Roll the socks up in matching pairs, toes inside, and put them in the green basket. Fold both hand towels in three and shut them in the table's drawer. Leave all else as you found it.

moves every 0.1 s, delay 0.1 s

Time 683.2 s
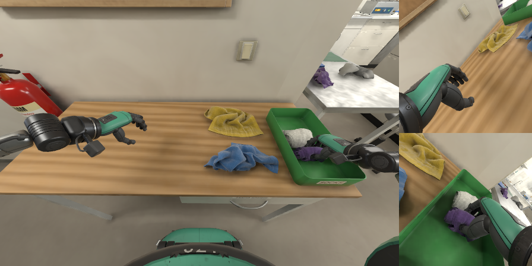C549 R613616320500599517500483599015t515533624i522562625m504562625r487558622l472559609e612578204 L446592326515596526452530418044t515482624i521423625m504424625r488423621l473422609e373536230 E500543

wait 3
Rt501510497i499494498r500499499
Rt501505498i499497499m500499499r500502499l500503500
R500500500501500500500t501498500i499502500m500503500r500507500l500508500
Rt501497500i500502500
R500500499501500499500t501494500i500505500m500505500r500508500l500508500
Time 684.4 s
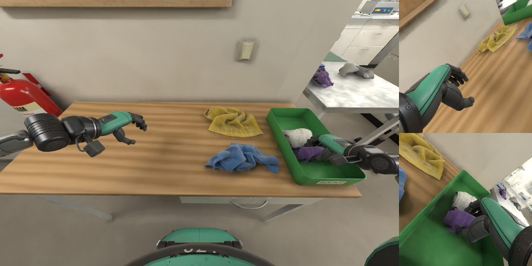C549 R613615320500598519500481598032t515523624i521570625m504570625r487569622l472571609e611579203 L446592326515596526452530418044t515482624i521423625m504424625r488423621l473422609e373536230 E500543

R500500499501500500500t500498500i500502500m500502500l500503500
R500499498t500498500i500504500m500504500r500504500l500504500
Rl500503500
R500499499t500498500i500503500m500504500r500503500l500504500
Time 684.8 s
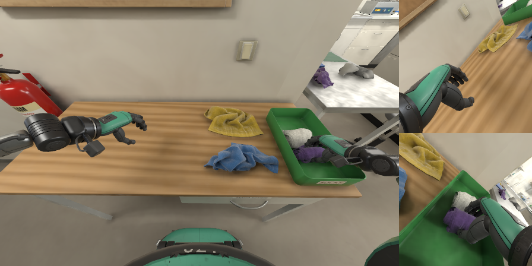C549 R613615319500598520500480598039t515520624i521573625m504573625r487574622l472575609e611579202 L446592326515596526452530418044t515482624i521423625m504424625r488423621l473422609e373536230 E500543

R500499499m500502500
R500499498t500497500i500504500m500503500r500504500l500504500
R500498498i500502500r500502500l500502500
Rt500496500i500504500m500504500r500504500l500504500
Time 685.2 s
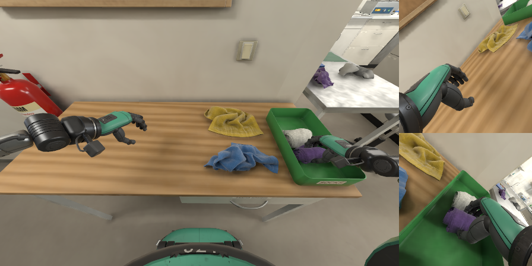C549 R613615319500598520500480598045t515517624i521577625m504577625r487577622l472580609e610579202 L446592326515596526452530418044t515482624i521423625m504424625r488423621l473422609e373536230 E500543

R500497499t500498500i500502500m500502500r500502500l500502500
R500497499t500496500i500504500m500504500r500504500l500504500e503496499
R500495499499500500500t500498500i500502500m500502500r500502500l500502500
R500490499497500500500t500496500i500504500m500504500r500504500l500504500
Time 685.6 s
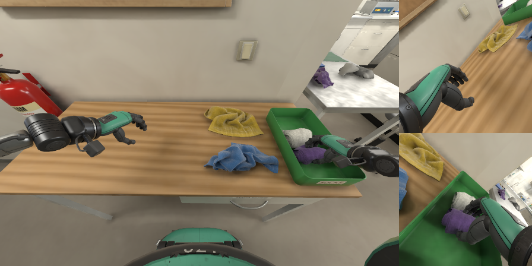C549 R613614318500598520500480598053t515513624i521580626m504581625r487581622l472584609e611578201 L446592326515596526452530418044t515482624i521423625m504424625r488423621l473422609e373536230 E500543

R500484499495500500500t500498500i500502500m500502500r500502500l500501500
R500480499494500500500t500495500i500504500m500504500r500504500l501501500
R499477500494500500500t501498500i500502500m500502500r500502500l501502500
R499476502494500500500t501498500i500502500m500502500r500502500
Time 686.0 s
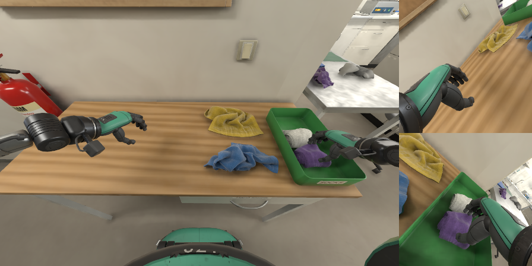C549 R613607318501599513500487599060t514509625i521584626m504584625r487585622l472586609e614575204 L446592326515596526452530418044t515482624i521423625m504424625r488423621l473422609e373536230 E500543

R498476503493500500500t500501500i500499500m500499500r500500499l500501500
R497476506492500501500m500499500l500499500
R495476508491500501500r500498500l500498500
R494476510492500500500t500505500i500498500m500499500r500499500
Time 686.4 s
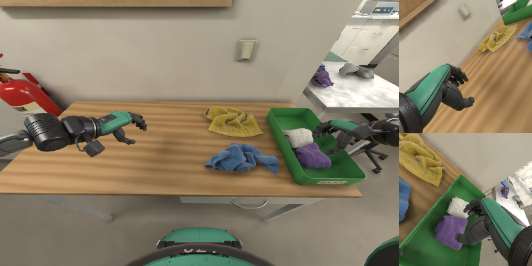C549 R612597319500600502500498600060t515509624i521584626m504584625r487585621l473587609e620569211 L446592326515596526452530418044t515482624i521423625m504424625r488423621l473422609e373536230 E500543

R494478510493500500500t500501500i500499500r500499500l500499500
R495482508495500500500t500504500i500498500m500498500
R497486505496500500500t500499500i500500499m500499500
R498493503i500501500
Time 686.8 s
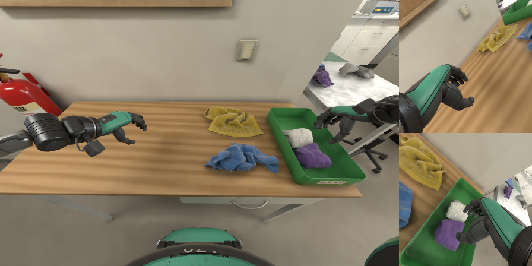C549 R610588322500600492500508600055t515513625i521582625m504583625r487584621l473586609e626559221 L446592326515596526452530418044t515482624i521423625m504424625r488423621l473422609e373536230 E500543

R499498501i500501500
hold
hold
hold
hold
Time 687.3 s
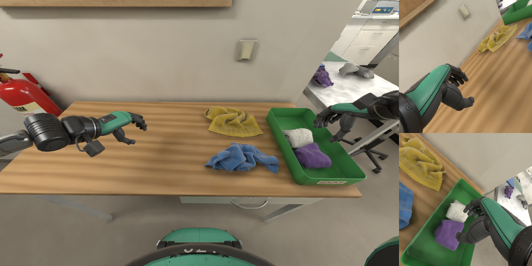C549 R609587323500600491500509600057t515511625i521583625m504583625r487584621l473586609e627556222 L446592326515596526452530418044t515482624i521423625m504424625r488423621l473422609e373536230 E500543

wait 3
R499499501i500499500r500499500 L502500501
R495500505500499500500l500499500 L510500505499499500500
R489500510501498500500t500501500i500498500m500498500r500498500l500498500 L520500511498499501500m500499500
R482500516501497501500t500504500i500498500m500499500 L530500518496498501500i500501500m500501500
R478501520501496502500t500502500i500498500m500498500r500498500 L538500522495498501500
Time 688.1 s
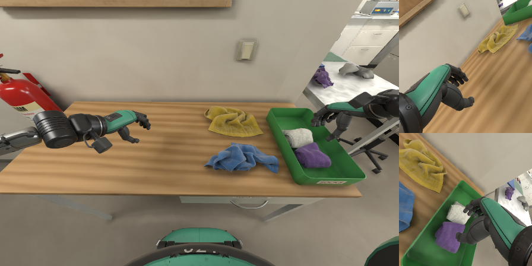C549 R607587325500600492498508600056t515511625i521582625m504582625r487583621l473584609e628553225 L450592328514596524452528417044t515482624i521423625m504424625r488423621l473422609e374537236 E500543

R477502521501496502500t500503500i500498500r500498500l500499500 L542500523495498502500
R477502520502496502500t500506500i500496500m500497500r500497500l500497500 L542501522495498502500m500499500r500501500l500501500
R478502519502496502500t500501500i500499500m500499500l500498500e497443524 L541500522496497501500t500495500i500502500m500501500e527503550
R477502519502495502500t500505500i500497500m500498500r500498500l500498500 L541500521496497501500t500499500i500501500e530500547
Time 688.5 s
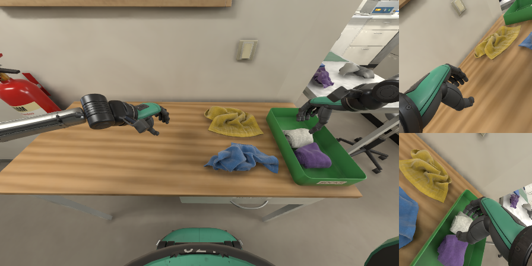C549 R597588333498600493492507599049t515516625i521579625m504580625r487580621l473582609e630535233 L467592337512598517455520413043t515482624i521424625m504424625r488424621l472422609e381540259 E500543

R476504519502495502500t500499500i500499500m500498500 L541501520496497501500t500496500i500502500e534500544
R477505519502496502500t500503500i500498500m500499500r500498500l500498500 L540502520496498501500t500501500i500500501
R477505519502496502500t500499500m500498500l500499500 L540501520496498501500
R477506517502495502500t500501500m500498500r500498500l500499500 L540503519496497501500t500502500i500499500
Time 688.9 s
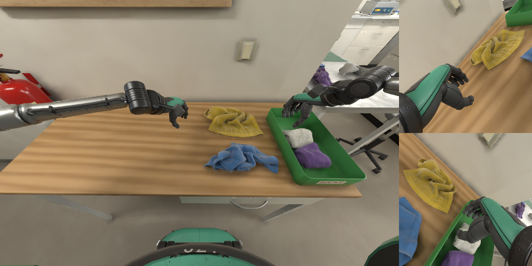C549 R588590341497600495486505599045t515518625i521577625m504578625r487578621l473580609e625517245 L485593346510599510458514410038t515479624i521426625m504425625r488424621l472422609e395540278 E500543

R478509517502495502500i500499500l500499500 L539506518496497501500
R479514516502496502500l500498500 L539511518496498500500e540503524
R479520516501496502500i500499500m500499500 L538516518497498500500
R480524515501496502500r500499500 L537520517497497500500
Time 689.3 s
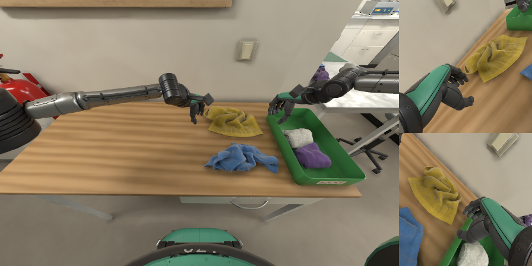C549 R578594349495600496479503598043t515518625i521576625m504576625r487576621l473578609e619513257 L502596354509600503461506408041t515481624i521425625m504426625r488424621l472422609e412542291 E500543

R482525514502497502500i500499500 L534522515497497500500
R484523512502497501500 L530520513498498500500
R488518509501497501500 L523516510499499500500
R491513505 L516512507499499500500
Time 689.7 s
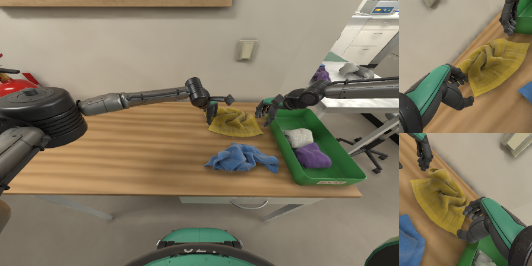C549 R570605355493600497474501597042t515519625i521575625m504575625r487575621l473578609e613514268 L517605360508600498465501406041t515481624i521425625m504426625r488424621l472422609e430546296 E500543

R495506502 L508506503
R499502501501500500500 L503501501
R500500500
hold
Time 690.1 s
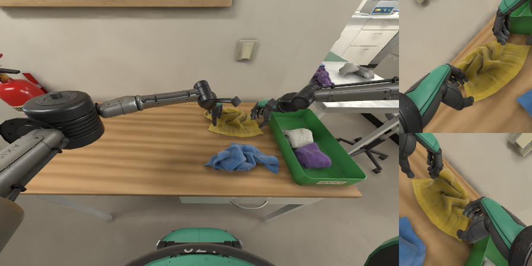C549 R568609357492600498472500596042t515519625i521575625m504575625r487575621l473578609e611516271 L522608362508600497466500406041t515481624i521425625m504426625r488424621l472422609e436548297 E500543

L499500500
hold
L499500500
L498500500
hold
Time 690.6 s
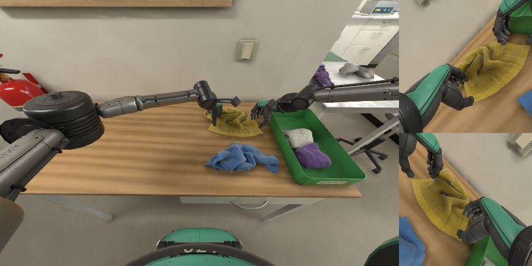C549 R568609357492600498472500596042t515519625i521575625m504575625r487575621l473578609e611515271 L522608362508600497466500406041t515481624i521425625m504426625r488424621l472422609e436548297 E500543

L500500500
hold
hold
R501504500 L500504500
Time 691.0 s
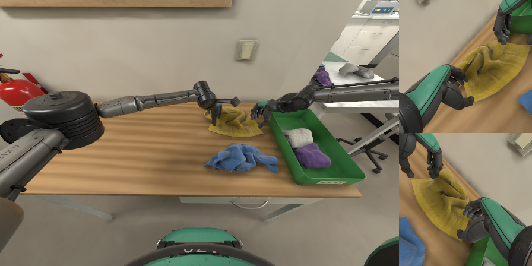C549 R568609357492600498472500596042t515519625i521575625m504575625r487575621l473578609e611515271 L522609362508600497466500406041t515481624i521425625m504426625r488424621l472422609e436548297 E500543

R501509500 L501509501e504500500
R501514501 L502514501
R501516501 L502516502
R501519501 L502519501
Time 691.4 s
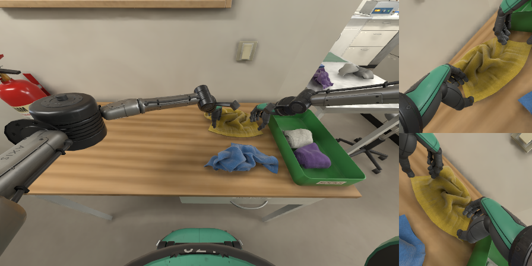C549 R568613357492600498473500596042t515519625i521575625m504575625r487575621l473578609e610517273 L522613363508600497465500406041t515481624i521425625m504426625r488424621l472422609e437549297 E500543

R501518501 L502517502500499500500
R501514500 L502514502
R501509500 L502509501
hold
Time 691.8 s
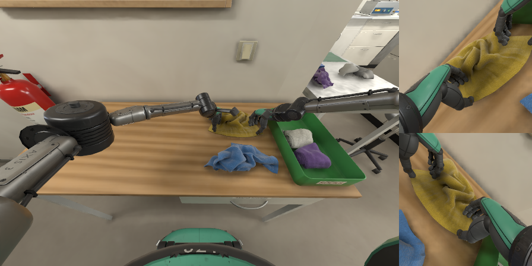C549 R569620357492600498473500596042t515519625i521575625m504575625r487575621l473578609e608520276 L523620364508600497466500406041t515481624i521425625m504426625r488424621l472422609e440553296 E500543

L500501499
Lm500499501
R500500500
hold
R500501500 L500501500
R500502500 L500502500
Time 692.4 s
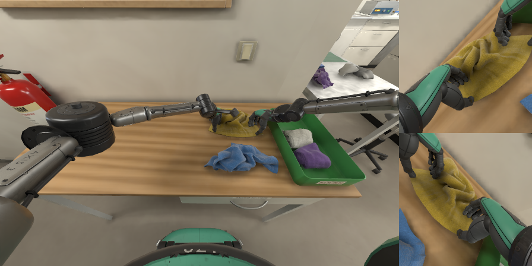C549 R569621358492600498473500596042t515519625i521575625m504575625r487575621l473578609e608520276 L523621364508600497466500406041t515481624i521425625m504426625r488424621l472422609e441554297 E500543

R500503500
R500503500 Lm500498501
R500502500 L500503500
R500503500
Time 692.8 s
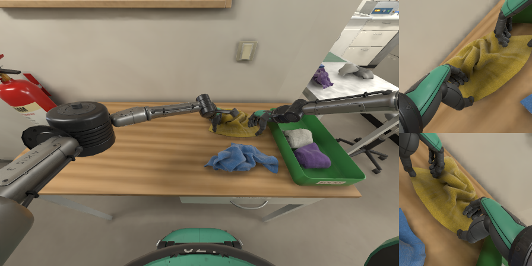C549 R568622358492600498473500596042t515519625i521575625m504575625r487575621l473578609e608521277 L523621364508600497466500406041t515481624i521425625m504426625r488424621l472422609e441554297 E500543

hold
hold
R500503500
Lm499497501
hold
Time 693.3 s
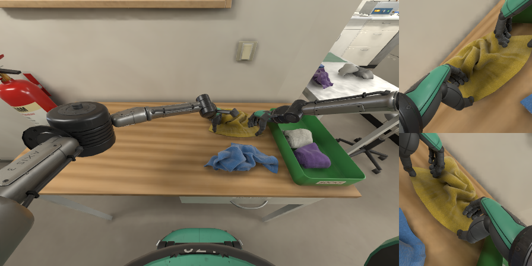C549 R568622358492600498473499596042t515518625i521575625m504575625r487575621l473578609e608521277 L523621364508600498466501406041t515481624i521425625m504426625r488424621l472422609e441554297 E500543

Rt501503499i500498500m500498500r500498500l500498500 Lt500498500i500503500m500500501r500503500l500502500
Rt501508499i500496500r500494500l500494500 L500503500t501492499i500504499m500501500r500506500l500506500
R500503500t501516497i500492499m500496499 Lt501484497i500508498m500504499r500506500l500506500
R500503500t502521495i500489498m500495499r500496500l500496500 Lt501481496i500509498m500506499r500505500l500505500
Ri500491498m500494499r500497500l500497500 Lt501484496i500509499m500506499l500503500
R500502500t500507498r500496500l500496500 L500502500t501492498m500505500r500504500l500504500
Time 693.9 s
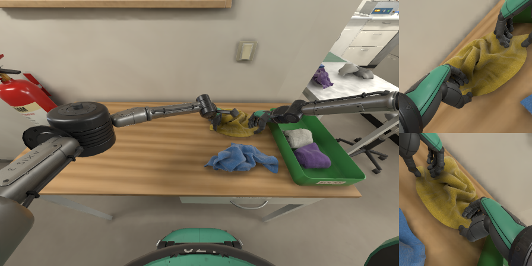C549 R568623358492600498473499596021t516533622i521567624m504571624r487570621l473572609e607521277 L523621364508600498466501406021t516467622i521433624m504429624r488431621l472429609e441554297 E500543

R500502500t499498501i500499500r500495500l500495500 L500502500t500500501i500502500r500504500l500504500
R500503500t499494503i500501501m500499501 L500503500t499505502i500500501m500502501r500505500l500505500
Rt499494503r500497500l500497500 Lt499506502i500499501
Rt499495502i500502501 Lt499506502r500503500l500503500
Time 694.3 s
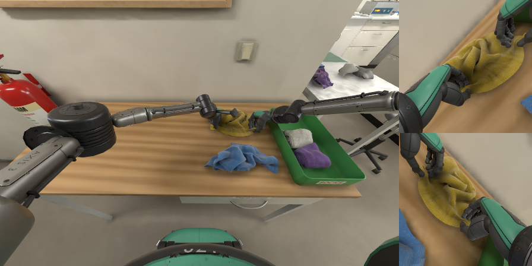C549 R568623358492600498473499596013t516537621i521563624m504567623r487565621l472567609e607521278 L523621364508600498466501406011t516462621i521438624m504434624r488436621l472434609e441554297 E500543

Rt499496501m500500501r500498500l500498500 Lm500501501r500502500
Rt499496501i500502501r500501500l500501500 Lt500504501i500498501m500500501r500499500l500499500
R500504499t499494501i500503501m500501501r500504500l500504500 L500503500t500506501i500496501m500498501r500496500l500495500
Rt499493501i500504500m500502501r500506500l500506500 Lt500508501i500495501m500496501r500493500l500493500
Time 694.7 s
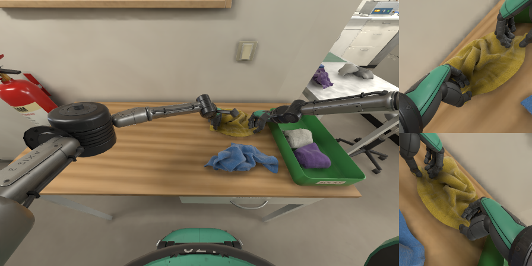C549 R568623358492600499473499596019t516532623i521564625m504566624r487564621l472565609e607521278 L523621365508600498466501406017t515467623i521437625m504435624r488437621l472436609e441554297 E500543

Rt499493501i500504500 Lt500507501i500495500
R501504499t500494501i500504500m500503501 Lt499506501i500496500m500496501
Rt500497501i500500501m500500501r500499500l500499500 Lt500502501i500498501r500501500l500501500
R501503500t500504500i500498500r500495500l500495500 L500504501t500496500i500502500m500499501r500506500l500506500
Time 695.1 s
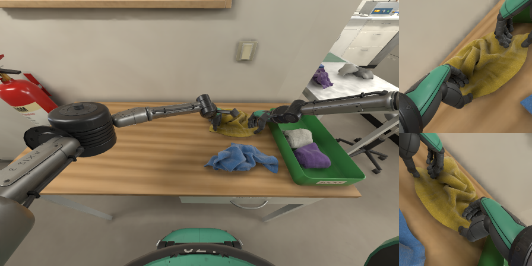C549 R568623359492600499473499596026t515527624i521568625m504567624r487569621l472570609e607521278 L524621365508600497466500406026t515474624i521432625m504434624r488431621l472430609e442554297 E500543

Rt501513497i500494499m500498500 Lt501488498i500506499m500501501
R500504500t502520494i500491497m500496499r500496500 L500503501t501482495i500509498m500503500
Rt502518494i500491497m500495498l500498500 Lt501483495i500509498m500504500r500502500l501502500
Rm500496499r500498500l500498500 Lt501489496i500507498m500504499r500502500l501502500
